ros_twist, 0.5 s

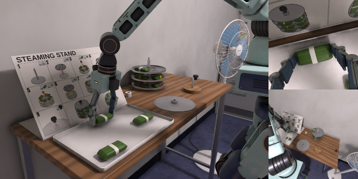R 514 382 35, 18 -1 -98, -7 -100 0, 89. Base. Camera 11 917 379, 53 -79 -31, -83 -56 1

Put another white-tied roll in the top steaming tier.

twist: {linear: {x: 0.000, y: -0.122, z: 0.133}, angular: {x: -0.01, y: 0.01, z: -0.02}}
gripper: {position: 0.084}
cmd_vel: {linear: {x: 0.000, y: 0.000}, angular: {z: 0.000}}
